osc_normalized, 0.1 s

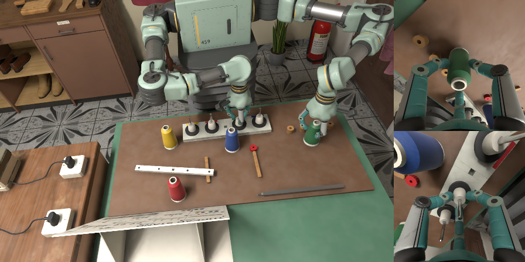R 351 52 75, -1 0 -100, -100 1 1, 29, tips 0 -22 147, 20 11 147, -19 11 147. L 457 307 80, 0 0 -100, 100 -1 0, 42, tips 0 29 148, 26 -15 147, -25 -15 148. Base. Camera 1073 -63 878, -64 -5 -76, 6 99 -12

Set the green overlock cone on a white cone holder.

[0.009, -0.009, 0.105, 0.000, 0.001, -0.007, 0.40, 0.000, -0.016, 0.000, 0.011, 0.007, 0.000, -0.014, 0.008, 0.000, 0.000, 0.000, 0.000, 0.000, 0.000, 0.000, 0.63, 0.000, -0.031, -0.016, -0.036, 0.021, -0.019, 0.033, 0.019, -0.014, 0.000, 0.000, 0.000]
